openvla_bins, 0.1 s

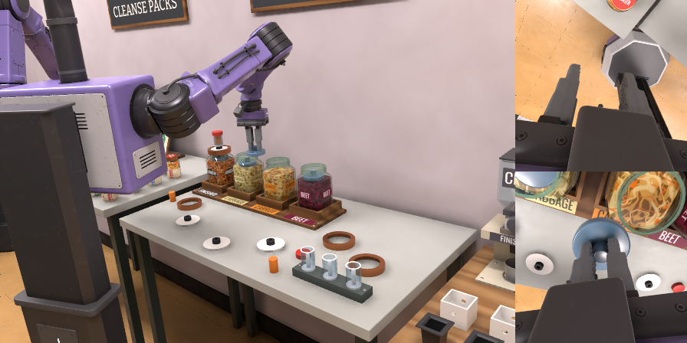R -8 -84 1526, 9 95 31, 96 0 -28, 17. L -602 -92 1554, 9 95 30, 94 2 -35, 46. Base. Camera 593, -9 -95 -30

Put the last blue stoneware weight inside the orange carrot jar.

142 127 129 128 128 128 27 128 128 128 128 128 128 125 128 128 128
